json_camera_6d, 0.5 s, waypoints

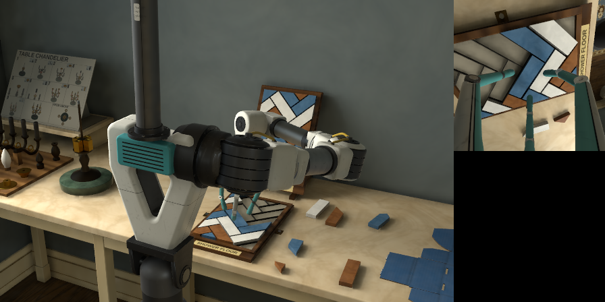R 29 192 1801, -14 94 30, -92 -1 -39, 73, tips 0 -45 200, 36 21 200, -36 22 199. Base. Camera 916, 0 -92 -38
{"arm": {"position": [0.029, 0.192, 1.801], "rotation": [0.368, 0.328, -0.870, -0.919, -0.013, -0.394], "gripper": 0.073, "thumb": [0.000, -0.045, 0.200], "index": [0.036, 0.021, 0.200], "middle": [-0.036, 0.022, 0.199]}, "base": [0.000, 0.000, 0.000]}

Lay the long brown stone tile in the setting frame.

{"arm": {"position": [0.124, 0.217, 1.724], "rotation": [0.879, 0.241, -0.411, -0.464, 0.243, -0.852], "gripper": 0.074, "thumb": [0.000, -0.044, 0.200], "index": [0.038, 0.021, 0.200], "middle": [-0.038, 0.022, 0.199]}, "base": [0.000, 0.000, 0.000]}
